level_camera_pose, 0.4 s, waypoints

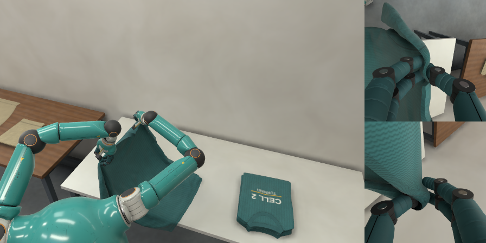R -224 953 1299, -38 56 73, -63 -74 24, 0, tips 0 -8 146, 12 4 148, -12 3 147. L -357 954 969, -35 93 14, -86 -38 34, 0, tips 0 4 147, 12 -7 147, -12 -5 148. Base. Camera 1319, 1 60 80, 100 -2 0
R444738575462556573437426524000t500500500i500500500m500500500 L411739492465593514414462534000t500500500i500500500m500500500 B500500500

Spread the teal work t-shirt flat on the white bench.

R445738575462556574437426524000t500518491i500484492m500488495 L412738492465592514414462534000t500482491i500514494m500515493 B507507500
